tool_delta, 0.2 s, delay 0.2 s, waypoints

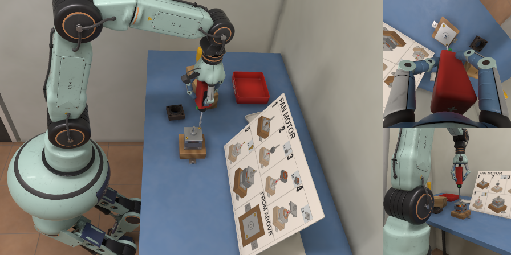R 93 768 822, -3 100 1, -15 -1 99, 39, tips 0 -24 144, 32 8 146, -19 16 144. Base. Camera 998, 5 74 67, 100 -7 0

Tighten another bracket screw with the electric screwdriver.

R499499509500500500486t500519491i461488481m524481484 B500500500
